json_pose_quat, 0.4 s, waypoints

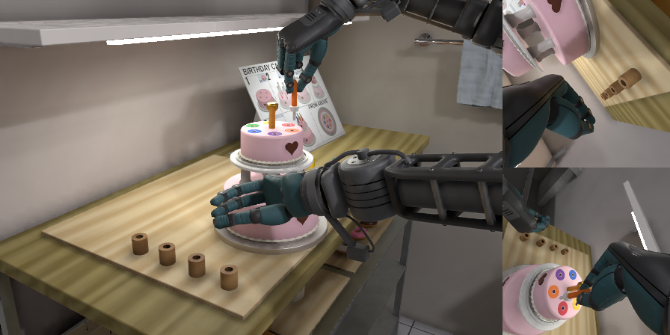R 545 -23 1153, 15 -31 -94, 89 45 0, 0, tips 15 35 125, 16 55 126, 6 45 63, -10 44 55. L 656 198 994, 96 17 -23, -12 96 25, 0, tips 14 -42 124, 21 -52 126, 4 -51 125, -13 -51 122. Base. Camera 597 780 1288, 3 -94 -34, -100 -3 0
{"right": {"position": [0.545, -0.023, 1.153], "rotation": [0.149, 0.517, 0.838, -0.093], "gripper": 0.000, "thumb": [0.015, 0.035, 0.125], "index": [0.016, 0.055, 0.126], "middle": [0.006, 0.045, 0.063], "ring": [-0.010, 0.044, 0.055]}, "left": {"position": [0.656, 0.198, 0.994], "rotation": [0.606, 0.030, 0.783, 0.134], "gripper": 0.000, "thumb": [0.014, -0.042, 0.124], "index": [0.021, -0.052, 0.126], "middle": [0.004, -0.051, 0.125], "ring": [-0.013, -0.051, 0.122]}, "base": [0.000, 0.000, 0.000]}

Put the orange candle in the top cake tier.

{"right": {"position": [0.547, -0.015, 1.152], "rotation": [0.150, 0.504, 0.846, -0.086], "thumb": [0.016, 0.049, 0.121], "index": [0.018, 0.041, 0.121], "ring": [-0.010, 0.044, 0.056]}, "left": {"position": [0.656, 0.197, 0.994], "thumb": [0.014, -0.045, 0.123], "index": [0.022, -0.049, 0.125]}}
